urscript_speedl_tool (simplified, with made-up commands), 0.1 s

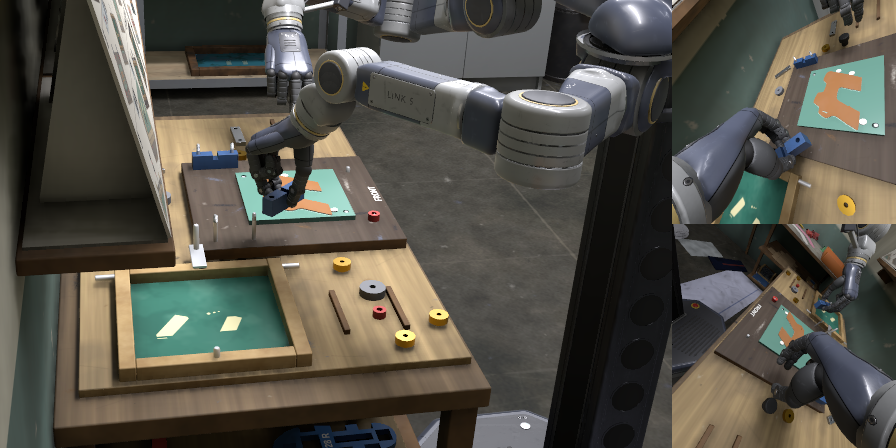R -36 617 1611, 0 100 0, 20 0 -98, 30, tips 15 25 124, 24 70 126, 6 69 125, -10 40 66, -22 39 59. L -43 615 1286, 0 100 0, 80 0 -60, 14, tips 15 -32 125, 23 -61 125, 6 -60 125, -10 -42 56, -22 -42 51. Base. Camera 727, 2 46 89, 100 -5 0

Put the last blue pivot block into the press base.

right: speedl(in_tool([0.023, -0.007, 0.006, 0.00, 0.00, 0.00]), a=5)
right: rq_move(176)
right: set_thumb([0.000, 0.000, 0.000])
right: set_index([0.000, 0.000, 0.000])
right: set_middle([0.000, 0.000, 0.000])
right: set_ring([0.000, 0.000, 0.000])
right: set_little([0.000, 0.000, 0.000])
left: speedl(in_tool([-0.075, -0.094, 0.013, -0.04, 0.05, 1.23]), a=5)
left: rq_move(255)
left: set_thumb([0.000, 0.000, 0.000])
left: set_index([0.000, 0.000, 0.000])
left: set_middle([0.000, 0.000, 0.000])
left: set_ring([0.000, 0.000, 0.000])
left: set_little([0.000, 0.000, 0.000])
set_base([0.000, 0.000, 0.00])
